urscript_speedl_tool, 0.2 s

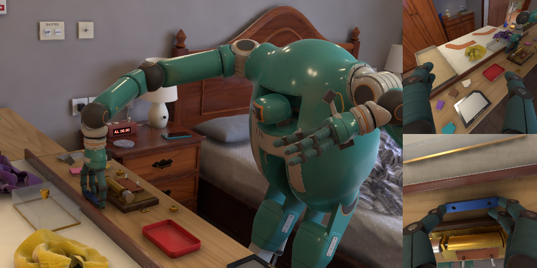R -259 607 1245, 0 100 -1, -53 1 84, 84, tips 0 -52 145, 12 56 146, -12 42 147. L 195 323 932, -91 41 -8, -1 17 99, 126, tips 0 75 145, 12 -74 147, -12 -74 147. Base. Camera 630, 2 31 95, 100 -7 0

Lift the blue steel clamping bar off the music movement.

speedl(in_tool([0.000, 0.000, 0.033, 0.00, 0.00, 0.00]), a=5) # right
rq_move(112) # right
set_thumb([0.000, -0.005, 0.000]) # right
set_index([0.000, 0.008, 0.001]) # right
set_middle([0.000, 0.006, 0.000]) # right
speedl(in_tool([0.000, 0.000, 0.000, 0.00, 0.00, 0.00]), a=5) # left
rq_move(0) # left
set_thumb([0.000, 0.000, 0.000]) # left
set_index([0.000, 0.000, 0.000]) # left
set_middle([0.000, 0.000, 0.000]) # left
set_base([0.000, 0.000, 0.00])
